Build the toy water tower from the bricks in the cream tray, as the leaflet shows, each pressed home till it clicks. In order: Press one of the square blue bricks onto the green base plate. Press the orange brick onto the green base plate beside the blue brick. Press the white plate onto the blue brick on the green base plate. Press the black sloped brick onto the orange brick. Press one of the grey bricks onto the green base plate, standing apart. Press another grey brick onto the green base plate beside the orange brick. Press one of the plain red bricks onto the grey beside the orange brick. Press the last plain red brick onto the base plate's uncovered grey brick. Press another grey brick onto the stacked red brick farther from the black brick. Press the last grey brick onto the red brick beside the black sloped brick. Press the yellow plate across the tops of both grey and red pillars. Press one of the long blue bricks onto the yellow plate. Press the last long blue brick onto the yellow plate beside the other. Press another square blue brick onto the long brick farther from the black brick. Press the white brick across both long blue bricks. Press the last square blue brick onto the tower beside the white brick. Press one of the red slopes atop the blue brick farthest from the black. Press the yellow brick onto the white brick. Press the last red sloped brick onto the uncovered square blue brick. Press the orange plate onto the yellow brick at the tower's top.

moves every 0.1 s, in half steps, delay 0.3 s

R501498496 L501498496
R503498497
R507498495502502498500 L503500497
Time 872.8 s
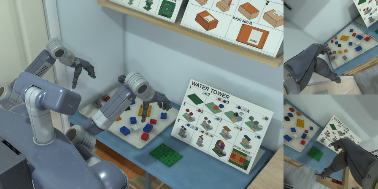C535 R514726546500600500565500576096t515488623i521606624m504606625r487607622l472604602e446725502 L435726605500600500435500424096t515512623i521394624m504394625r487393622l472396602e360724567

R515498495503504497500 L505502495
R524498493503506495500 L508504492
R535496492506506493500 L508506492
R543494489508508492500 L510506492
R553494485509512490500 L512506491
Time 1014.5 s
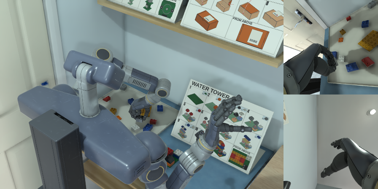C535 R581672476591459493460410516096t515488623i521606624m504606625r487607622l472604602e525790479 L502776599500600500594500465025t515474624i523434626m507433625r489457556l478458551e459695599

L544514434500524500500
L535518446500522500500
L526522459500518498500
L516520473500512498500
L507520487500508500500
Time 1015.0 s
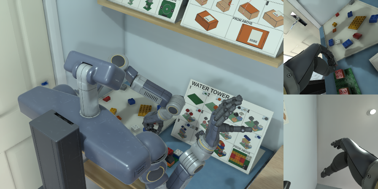C535 R581672476591459493460410516096t515488623i521606624m504606625r487607622l472604602e525790479 L517779578500600500582500443025t515474624i523434626m507433625r489457556l478458551e476697588

L501516496
L498510500
L498504500
hold
hold
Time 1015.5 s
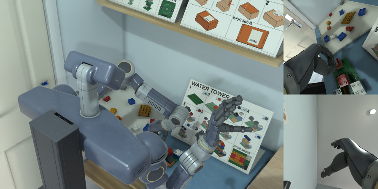C535 R581672476591459493460410516096t515488623i521606624m504606625r487607622l472604602e525790479 L522785571500600500576501435025t515474624i523434626m507433625r489457556l478458551e482702584

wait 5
L496500501
hold
hold
hold
L498500502
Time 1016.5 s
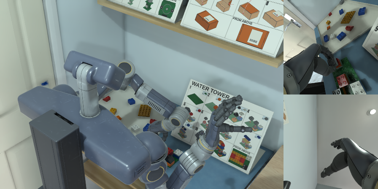C535 R581672476591459493460410516096t515488623i521606624m504606625r487607622l472604602e525790479 L522786571500600500576500435025t515474624i523434626m507433625r489457556l478458551e482702584

L497502503
L497506503
L496508501
L496506499
L497502497
L498500498
L500500498
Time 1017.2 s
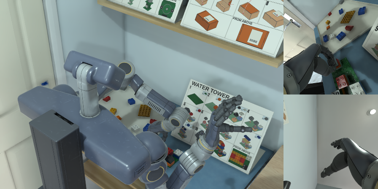C535 R581672476591459493460410516096t515488623i521606624m504606625r487607622l472604602e525790479 L522787572500600500576500435025t515474624i523434626m507433625r489457556l478458551e482703584

L500500500
L499500504
L495500503e500494498
L494502501
L494512499
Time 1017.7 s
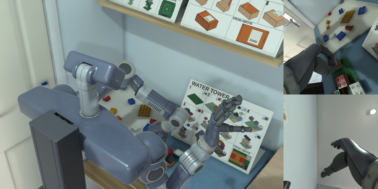C535 R581672476591459493460410516096t515488623i521606624m504606625r487607622l472604602e525790479 L522787572500600500576500435025t515474624i523434626m507433625r489457556l478458551e482704584

L497520497
L497520497
hold
hold
hold
